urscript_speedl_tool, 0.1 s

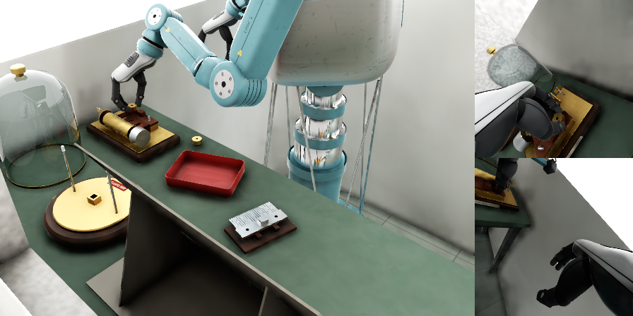R -69 522 1274, 0 100 0, -98 0 22, 55, tips 15 12 124, 21 82 126, 4 82 125. L -273 547 1029, 0 100 0, 84 0 55, 14, tips 16 -32 124, 24 -60 125, 5 -62 125. Base. Camera 617, -1 57 82, 100 1 0

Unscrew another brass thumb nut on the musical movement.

speedl(in_tool([0.000, 0.000, 0.000, 0.00, 0.00, 0.00]), a=5) # right
rq_move(108) # right
set_thumb([0.000, 0.000, 0.000]) # right
set_index([0.000, 0.000, 0.000]) # right
set_middle([0.000, 0.000, 0.000]) # right
speedl(in_tool([0.003, -0.001, -0.026, 0.00, 0.00, 0.00]), a=5) # left
rq_move(251) # left
set_thumb([-0.004, 0.091, 0.030]) # left
set_index([0.011, -0.051, 0.016]) # left
set_middle([-0.003, -0.045, 0.020]) # left
set_base([0.000, 0.000, 0.00])
